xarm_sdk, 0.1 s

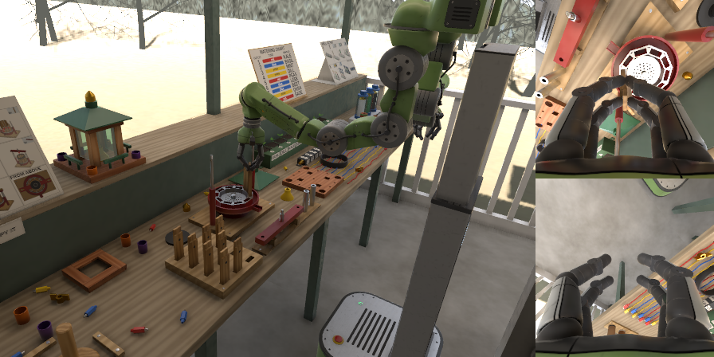R 112 -584 202, 0 0 -100, 72 69 0, 35, tips 18 -26 147, 18 26 147, -18 26 147, -18 -26 147. L 537 240 218, 1 1 -100, 81 59 1, 0, tips 18 6 146, 18 -7 146, -18 -9 147, -18 10 147. Base. Camera -179 1259 785, 48 -76 -44, -83 -55 5
right.set_servo_cartesian([112.3, -583.8, 201.6, 180.0, 0.0, 133.9])
right.set_gripper_position(239)
right.move_thumb(18.4, -25.8, 146.5)
right.move_index(18.4, 25.7, 146.8)
right.move_middle(-18.4, 25.7, 146.8)
right.move_ring(-18.4, -25.8, 146.7)
left.set_servo_cartesian([536.8, 239.6, 218.4, 179.3, 0.1, 126.4])
left.set_gripper_position(0)
left.move_thumb(18.4, 6.2, 146.2)
left.move_index(18.4, -7.0, 145.8)
left.move_middle(-18.4, -8.6, 147.2)
left.move_ring(-18.4, 10.5, 147.2)
base.move(0.0, 0.0, 0.0)

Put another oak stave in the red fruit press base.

right.set_servo_cartesian([112.3, -583.8, 201.6, 180.0, 0.1, 133.9])
right.set_gripper_position(241)
right.move_thumb(18.4, -26.4, 146.5)
right.move_index(18.4, 26.0, 146.9)
right.move_middle(-18.4, 26.0, 146.9)
right.move_ring(-18.4, -26.3, 146.9)
left.set_servo_cartesian([536.4, 239.8, 211.8, 179.2, 0.1, 126.3])
left.set_gripper_position(3)
left.move_thumb(18.4, 4.1, 145.4)
left.move_index(18.4, -3.8, 144.4)
left.move_middle(-18.4, -1.0, 144.2)
left.move_ring(-18.4, 2.8, 144.3)
base.move(0.0, -0.1, 0.0)
